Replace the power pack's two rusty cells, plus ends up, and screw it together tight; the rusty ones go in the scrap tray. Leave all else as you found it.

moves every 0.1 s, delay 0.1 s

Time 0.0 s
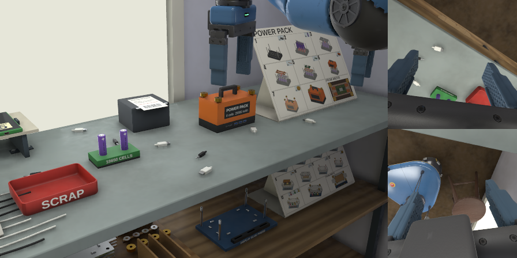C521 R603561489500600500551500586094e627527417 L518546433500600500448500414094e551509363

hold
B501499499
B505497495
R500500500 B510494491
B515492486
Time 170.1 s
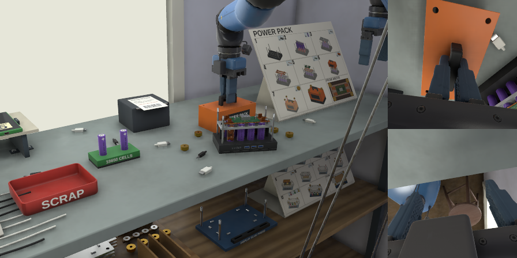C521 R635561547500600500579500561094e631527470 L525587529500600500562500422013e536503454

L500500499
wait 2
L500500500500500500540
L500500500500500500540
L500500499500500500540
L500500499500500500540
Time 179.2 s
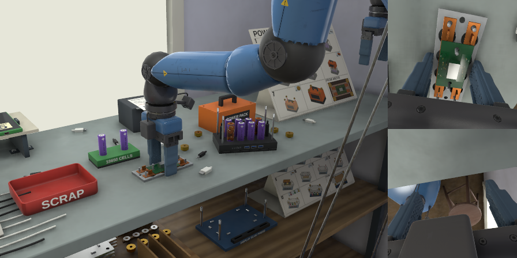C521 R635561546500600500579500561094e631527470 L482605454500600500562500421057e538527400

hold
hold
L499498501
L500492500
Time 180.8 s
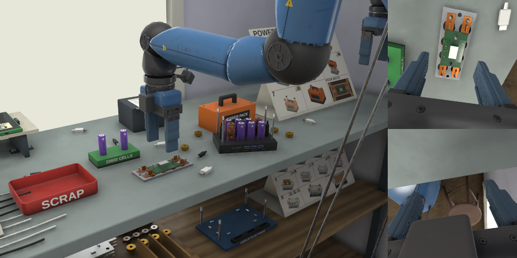C521 R635561546500600500579500561094e631527470 L482585455500600500562500422055e539528398

L526479519500495500473
L537489526500493500500
L544494531500492499500
L547495533500491499500
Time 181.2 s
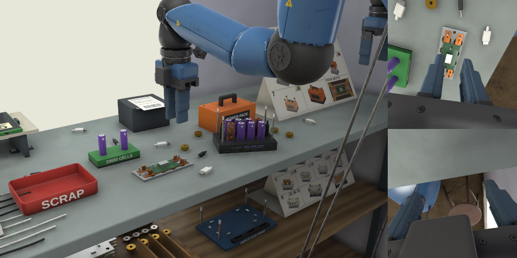C521 R635561546500600500579500561094e631527470 L495577464499600500569501427021e541528399

L547495533500491500500
L545497532500491500500
L541499529500492499500
L529505521501494499500
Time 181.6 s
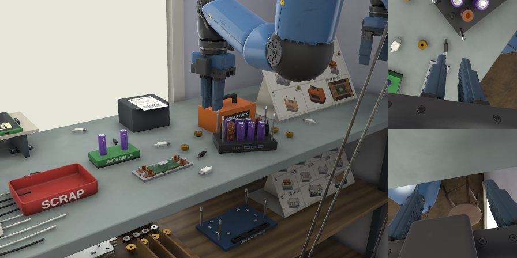C521 R635561546500600500579500561094e631527470 L515575479499600500578500437021e541527405

L516510512
L508510505500499499500
L504507502
hold
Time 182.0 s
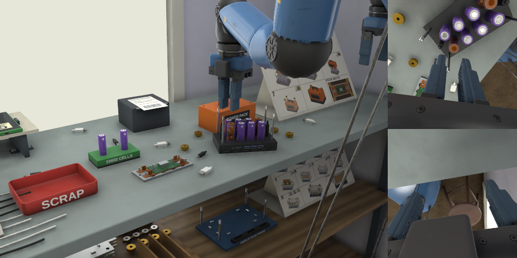C521 R635561546500600500579500561094e631527470 L522578483500600500580500441021e542527406

hold
hold
L500509500
L500517500
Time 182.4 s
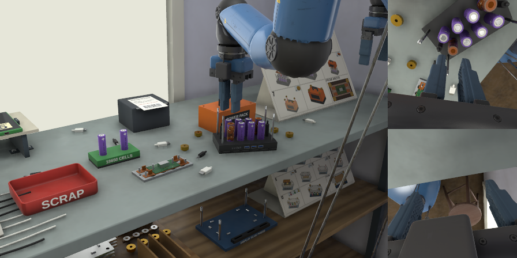C521 R635561546500600500579500561094e631527470 L522581484500600500580500441021e542527406

L500518500
L500515500
L500508499
hold
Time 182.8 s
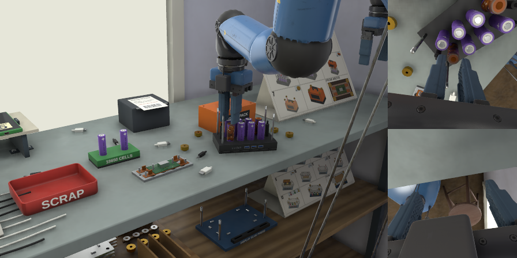C521 R635561546500600500579500561094e631527470 L522587484500600500580500441021e542527406

L500500500
hold
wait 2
L500503500
L500506500500500501500
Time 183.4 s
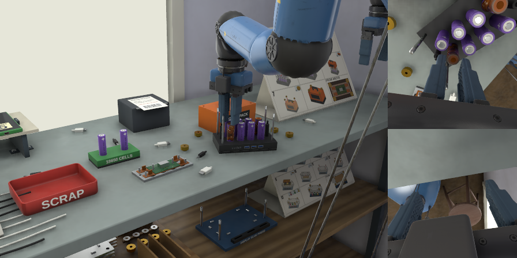C521 R635561546500600500579500561094e631527470 L522588484500600500580500441021e542527406

L500507500
L500506500
L500503500
L500501500
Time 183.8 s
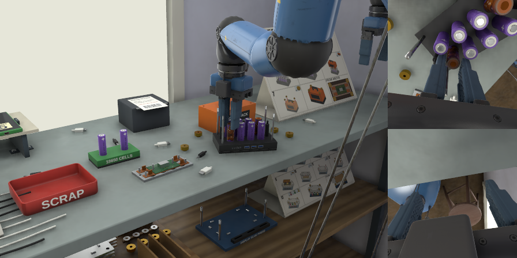C521 R635561546500600500579500561094e631527470 L522590484500600500580500441021e542527406

L500500500
hold
L500499500501500500491
hold
hold
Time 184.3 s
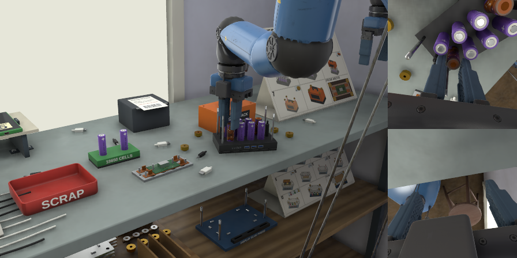C521 R635561546500600500579500561094e631527470 L522590484499600501580501441021e542527406

hold
hold
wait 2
L500495500
L500488500
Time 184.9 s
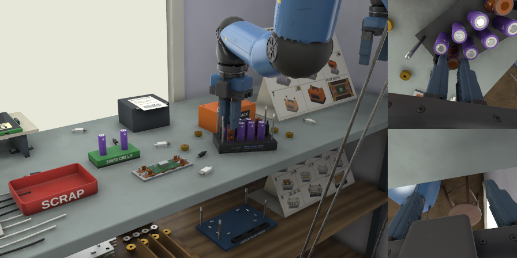C521 R635561546500600500579500561094e631527470 L522590484499600501580501441017e542527406

L500483500
L500479499
L500473499
L500469500
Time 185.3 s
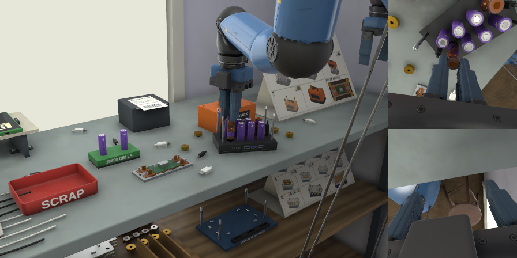C521 R635561546500600500579500561094e631527470 L522581484499600501580501441017e542527406

L501473500
L501480500
L500489500
hold
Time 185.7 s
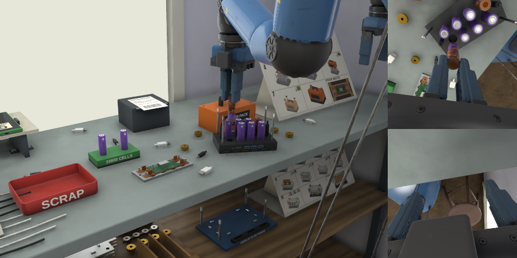C521 R635561546500600500579500561094e631527470 L523571484499600501580501441017e542527407

hold
L499491500
L497482498500499500500
L487484491500498500500
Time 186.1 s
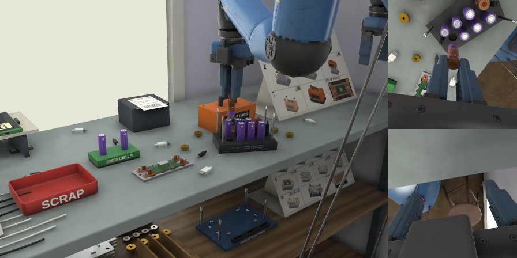C521 R635561546500600500579500561094e631527470 L522568484499600501581501441017e541527407

L475490482499497500500
L463496475499496500500
L455501471500496500500
L453505469500496500500
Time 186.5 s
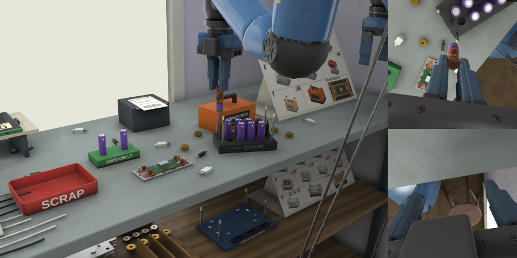C521 R635561546500600500579500561094e631527470 L509564475500600500583500445017e540527403

L454506469500495501500
L454506469500495501500
L454507469500495501500
L453507469499495501500
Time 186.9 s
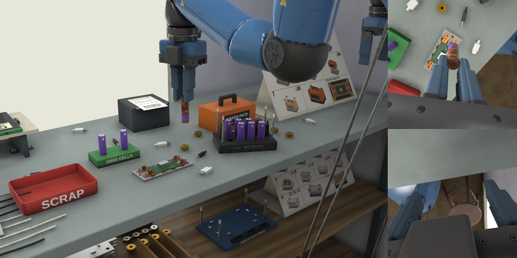C521 R635561546500600500579500561094e631527470 L489567460500600501587500451017e538527400

L453507470499496500500
L453507470500496500500
L453507469500495501500
L452506469500495501500
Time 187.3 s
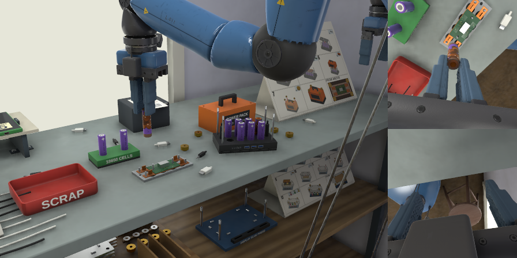C521 R635561546500600500579500561094e631527470 L468570446501600501591500458017e532527401

L453506469499495501500
L453506470499495501500
L453506470500495501500
L454507470500496501500
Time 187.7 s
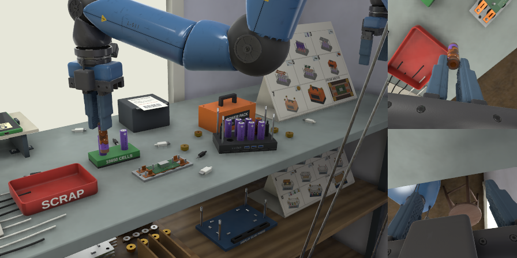C521 R635561546500600500579500561094e631527470 L448573432500600500594500465017e520524402

L458508472500496500500
L470511481500497500500
L483514490
L492511495499499501500
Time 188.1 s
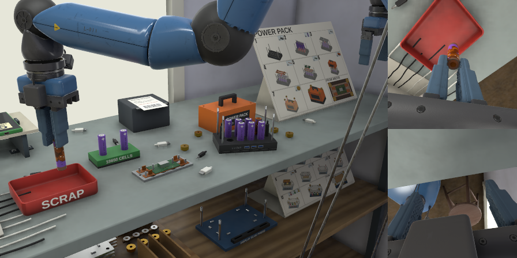C521 R634561546500600500579500561094e631527470 L432578421500600501595500470017e509520401

L497506497
hold
hold
hold
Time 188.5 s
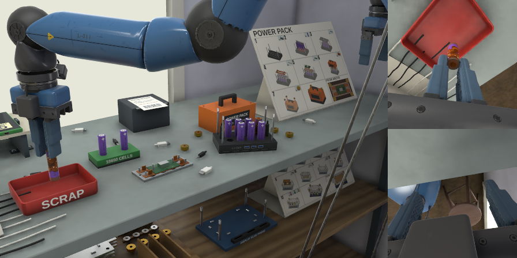C521 R635561546500600500579500561094e631527470 L431580420500600500596500471017e509520401

L500500500501491500500
L500501500501480500500
L499501500500471500500
L499500500500465500500
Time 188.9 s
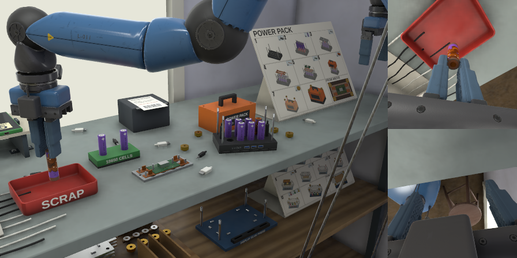C521 R635561546500600500579500561094e631527470 L431581420500600501600500491017e509520401

L499500500500469500500
L499500500500478500500
L499499499500489500500
L500499498500497500500
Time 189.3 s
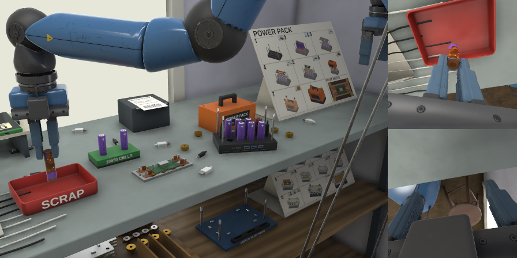C521 R635561546500600500579500561094e631527470 L430581420500600500595500531017e508520401

hold
L500500499
hold
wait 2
L500507500500499499500
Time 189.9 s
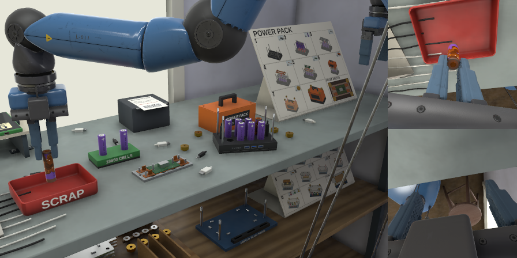C521 R635561546500600500579500561094e631527470 L430581420500600500595500532017e508520401

L500514501
L500517501
L500516500
L500513499
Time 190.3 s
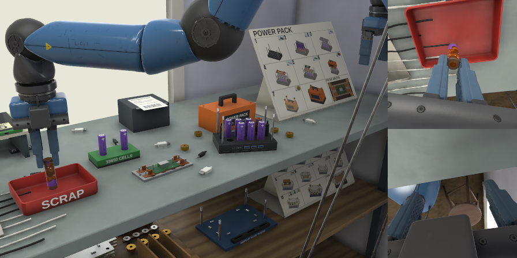C521 R635561546500600500579500561094e631527470 L430587420501600500594499533017e507519402

L500509500
L501505500
hold
hold
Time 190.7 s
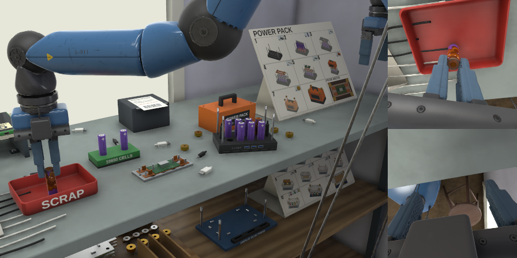C521 R635561546500600500579500561094e631527470 L430591420500600500594500533017e507519402

L501501500499500500515
hold
hold
hold
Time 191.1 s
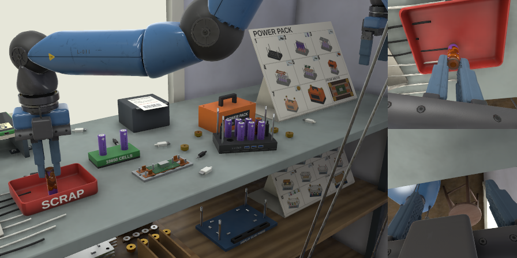C521 R635561546500600500579500561094e631527470 L430591420500600500594500533019e507519402

hold
hold
L500494501500501500500
L501485503500502500500
